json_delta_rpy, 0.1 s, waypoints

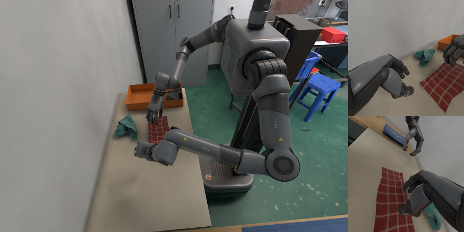R 489 42 78, 6 7 -100, 43 90 9, 46, tips 17 15 123, 26 78 125, 6 78 124, -15 78 121. L 514 276 119, -2 -47 -88, -98 20 -8, 34, tips 16 -21 124, 26 -72 124, 6 -72 125, -15 -72 121. Base. Camera 376 719 780, 2 -70 -71, -100 2 -4

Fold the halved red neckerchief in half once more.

{"right": {"position": {"x": 0.2, "y": 19.5, "z": -7.8}, "rotation": {"roll": -2.3, "pitch": 1.7, "yaw": 13.9}, "thumb": {"thumb_x": 0.1, "thumb_y": -0.3, "thumb_z": 0.0}, "index": {"index_x": 0.4, "index_y": -0.4, "index_z": -0.8}, "middle": {"middle_x": 0.0, "middle_y": 0.1, "middle_z": 0.0}, "ring": {"ring_x": -0.4, "ring_y": 0.1, "ring_z": 0.0}}, "left": {"position": {"x": 14.4, "y": 16.6, "z": 11.3}, "rotation": {"roll": -5.6, "pitch": 4.1, "yaw": -3.0}, "thumb": {"thumb_x": 0.0, "thumb_y": 0.6, "thumb_z": 0.2}, "index": {"index_x": 0.1, "index_y": 0.2, "index_z": 0.0}, "middle": {"middle_x": 0.0, "middle_y": -0.6, "middle_z": 0.0}, "ring": {"ring_x": -0.5, "ring_y": 0.6, "ring_z": -0.6}}}
